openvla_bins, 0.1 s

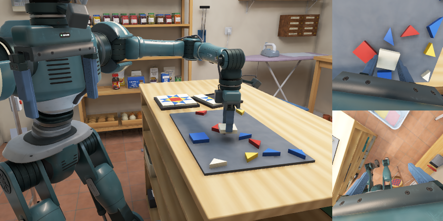R -172 -18 434, 2 94 33, -54 29 -79, 110. L 198 46 823, 2 95 32, -7 32 -94, 52. Base. Camera 376, -2 -94 -33

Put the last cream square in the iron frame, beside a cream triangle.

128 128 128 128 128 128 255 130 120 147 129 138 131 104 128 128 128
